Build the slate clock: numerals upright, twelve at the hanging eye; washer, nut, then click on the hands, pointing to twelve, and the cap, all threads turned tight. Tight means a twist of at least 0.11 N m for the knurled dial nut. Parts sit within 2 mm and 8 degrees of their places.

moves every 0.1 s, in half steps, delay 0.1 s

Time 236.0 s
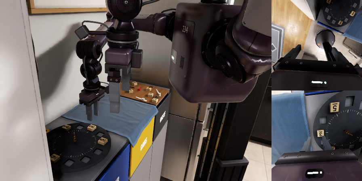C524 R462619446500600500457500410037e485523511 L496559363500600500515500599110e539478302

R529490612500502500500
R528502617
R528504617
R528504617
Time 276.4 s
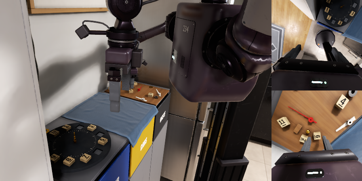C524 R499631554500600500531500405040e562525541 L496559364500600500515500599110e538479302

hold
hold
hold
hold
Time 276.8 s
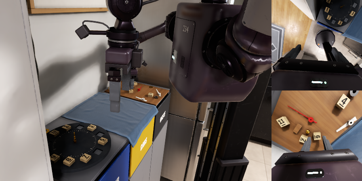C524 R499631554500600500532500405040e562525541 L496559364500600500515500599110e538479302

R501498496
hold
R503498495
hold
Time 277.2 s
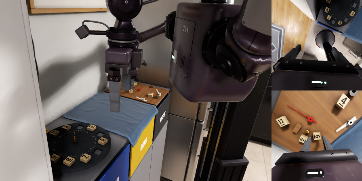C524 R499631553501600500532500405040e562525541 L496559364500600500515500599110e538479302

hold
R504508499500502502500
R504520499
R504520499500502500500
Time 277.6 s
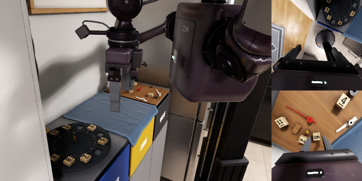C524 R500633553500600500531500405040e562525541 L496559364500600500515500599110e538479302

R502514500
R502510498
R502508498
R502504498
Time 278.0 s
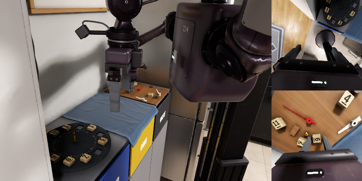C524 R499636553500600500530500405040e560525542 L496559364500600500515500599110e538479302

R502502498500500500477
hold
hold
hold
